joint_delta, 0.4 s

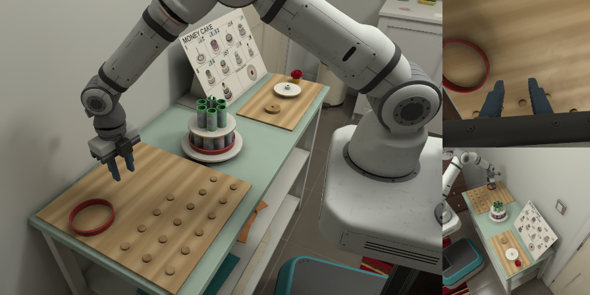R joints -15 50 86 -2 45 37, 679 150 856, -2 -3 -100, -36 -93 3, 34. Torso joints 530. Base. Camera 238 690 1447, 25 -75 -62, -95 -32 0

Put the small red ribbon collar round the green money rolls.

R436601340511549485500 B500500500
